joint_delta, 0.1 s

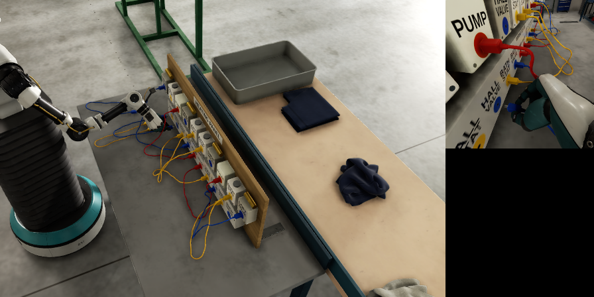R joints 25 20 78 -28 -79 119, 548 -518 69, 60 -22 -77, -35 -94 0, 4, tips 15 32 124, 16 58 125, 7 45 62, -10 42 56, -22 41 51. Torso joints 369. Base. Camera -304 -1784 1506, 49 49 -72, 74 -67 4

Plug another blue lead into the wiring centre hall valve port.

R513496482493500499496t500509497i501491497m500500500r500500500l500500500 B500500500
